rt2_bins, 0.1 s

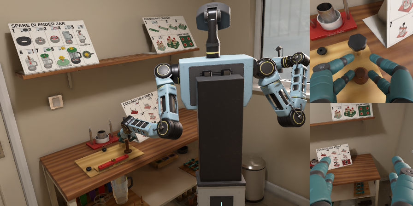R 339 -316 1341, 76 62 -20, 62 -78 -9, 112, tips 19 -66 131, 19 66 131, -19 66 131, -19 -66 131. L 247 507 958, 66 27 -71, 38 -93 0, 27, tips 19 22 130, 19 -21 130, -19 -21 130, -19 21 130. Base. Camera -1113 171 1588, 95 10 -29, 8 -99 -8

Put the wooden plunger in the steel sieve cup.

0 128 128 128 128 128 128 0 128 128 128 128 128 128 128 128 128 128 128 128 128 128 128 128 128 128 179 128 128 128 128 128 128 128 128 128 128 128 128 128 128 128
